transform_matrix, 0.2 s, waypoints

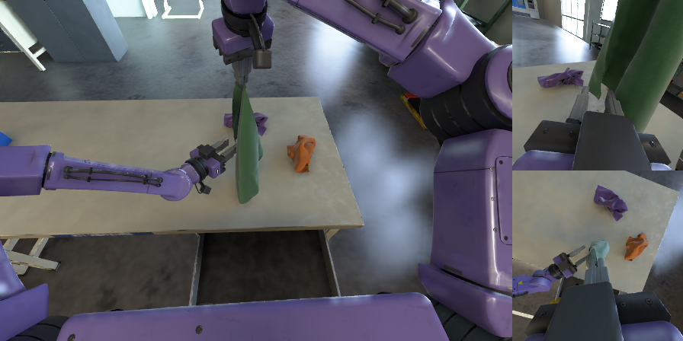R 550 7 1246, 36 8 -93, 45 -89 10, 2. L 554 56 1016, 76 -63 -17, -64 -77 0, 32. Base. Head -3 54. Camera 123 -4 1476, 58 -3 -81, -5 -100 0
right matrix: 0.815 0.450 0.363 0.550 0.453 -0.888 0.085 0.007 0.361 0.095 -0.928 1.246; gripper: 0.002
left matrix: 0.134 -0.638 0.758 0.554 -0.109 -0.770 -0.629 0.056 0.985 0.002 -0.173 1.016; gripper: 0.032
base: 0.000 0.000 0.000
head: -0.053 0.949

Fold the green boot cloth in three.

right matrix: 0.815 0.452 0.363 0.550 0.454 -0.887 0.086 0.007 0.361 0.095 -0.928 1.246; gripper: 0.000
left matrix: 0.135 -0.635 0.761 0.568 -0.108 -0.773 -0.625 0.043 0.985 0.002 -0.172 1.014
